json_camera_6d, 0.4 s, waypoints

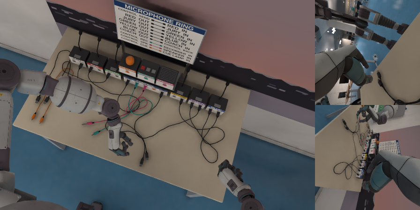R 334 279 1217, 37 -29 88, -80 -58 14, 21, tips 21 29 153, 22 86 155, 9 54 93. L -147 217 1360, 56 48 68, 26 -88 40, 16, tips 21 -33 154, 23 -84 155, 9 -54 93. Base. Camera 1477, 7 -34 -94
{"right": {"position": [0.334, 0.279, 1.217], "rotation": [-0.474, 0.760, 0.445, -0.801, -0.582, 0.141], "gripper": 0.021, "thumb": [0.021, 0.029, 0.153], "index": [0.022, 0.086, 0.155], "middle": [0.009, 0.054, 0.093]}, "left": {"position": [-0.147, 0.217, 1.360], "rotation": [-0.788, 0.043, 0.614, 0.264, -0.878, 0.400], "gripper": 0.016, "thumb": [0.021, -0.033, 0.154], "index": [0.023, -0.084, 0.155], "middle": [0.009, -0.054, 0.093]}, "base": [0.000, 0.000, 0.000]}

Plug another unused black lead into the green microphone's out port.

{"right": {"position": [0.368, 0.283, 1.207], "rotation": [-0.582, 0.660, 0.475, -0.653, -0.727, 0.211], "gripper": 0.021, "thumb": [0.022, 0.029, 0.153], "index": [0.022, 0.086, 0.155], "middle": [0.009, 0.054, 0.093]}, "left": {"position": [-0.117, 0.236, 1.363], "rotation": [-0.695, -0.245, 0.676, 0.611, -0.697, 0.375], "gripper": 0.016, "thumb": [0.021, -0.033, 0.154], "index": [0.022, -0.084, 0.155], "middle": [0.009, -0.054, 0.093]}, "base": [0.000, 0.000, 0.000]}
